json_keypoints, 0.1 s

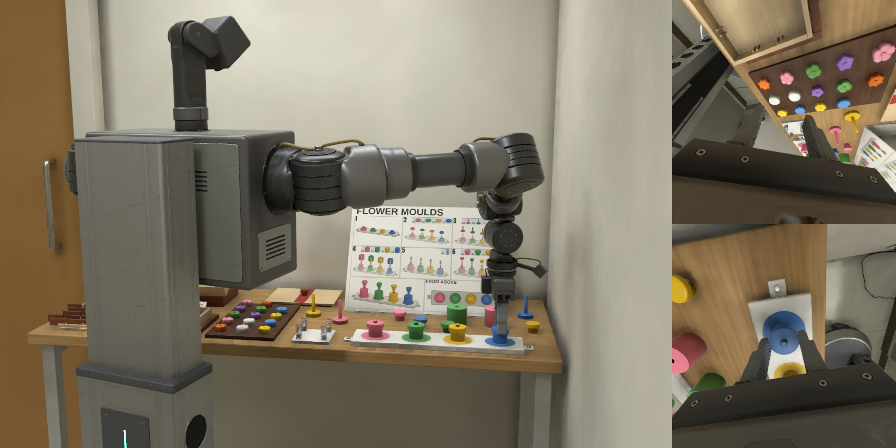R 528 -481 53, 0 0 -100, -94 -34 0, 39. L 408 192 144, -14 -42 -90, 95 -31 0, 54. Base. Camera -1122 -853 574, 89 42 -17, 43 -90 -1
{"right": {"points": [527.2, -480.6, 172.7, 555.3, -471.1, 52.8, 499.9, -491.0, 52.7]}, "left": {"points": [424.1, 242.3, 251.7, 443.1, 181.1, 143.7, 372.3, 203.8, 143.9]}, "base": [0.0, 0.0, 0.000]}

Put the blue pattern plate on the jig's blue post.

{"right": {"points": [527.4, -481.1, 169.6, 562.5, -468.6, 49.7, 493.0, -493.6, 49.5]}, "left": {"points": [424.8, 242.0, 251.7, 443.7, 180.9, 143.6, 372.9, 203.6, 143.9]}, "base": [0.2, 0.0, 0.000]}
